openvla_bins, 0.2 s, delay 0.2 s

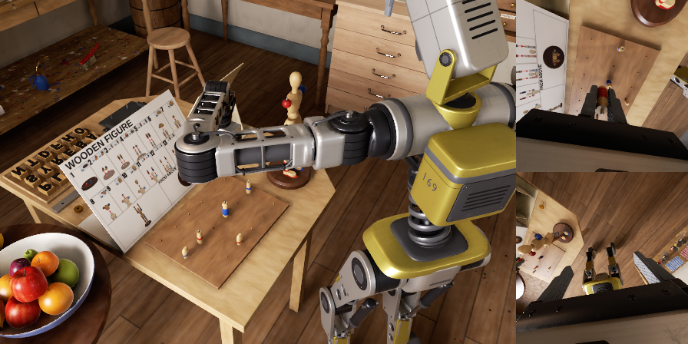R 391 -423 1095, 0 73 68, 96 -18 20, 110. L -103 -43 1196, -1 73 68, 85 37 -38, 18. Base. Camera 983, 0 -73 -68

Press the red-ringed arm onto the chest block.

128 128 128 128 128 128 255 154 99 120 128 128 128 1 128 128 128
